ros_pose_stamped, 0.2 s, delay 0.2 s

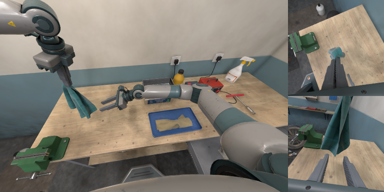R 530 201 1077, 3 91 -41, 100 -3 0, 44. L 534 302 1277, 8 29 -95, 97 -26 0, 2. Base. Head -8 48. Camera 134 -10 1582, 66 -9 -75, -14 -99 0
right_pose: {position: {x: 0.5296, y: 0.2011, z: 1.0770}, orientation: {x: -0.602, y: -0.583, z: -0.390, w: 0.381}}
right_gripper: {position: 0.0437}
left_pose: {position: {x: 0.5341, y: 0.3025, z: 1.2775}, orientation: {x: -0.785, y: -0.601, z: -0.121, w: 0.095}}
left_gripper: {position: 0.0025}
base: {forward: 0.0000, left: 0.0000, turn_left: 0.000}
head: {pan: -0.140, tilt: 0.839}

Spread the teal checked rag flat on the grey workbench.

right_pose: {position: {x: 0.5275, y: 0.2119, z: 1.0727}, orientation: {x: -0.602, y: -0.583, z: -0.390, w: 0.381}}
left_pose: {position: {x: 0.5341, y: 0.3026, z: 1.2775}, orientation: {x: -0.784, y: -0.601, z: -0.121, w: 0.095}}
left_gripper: {position: 0.0030}
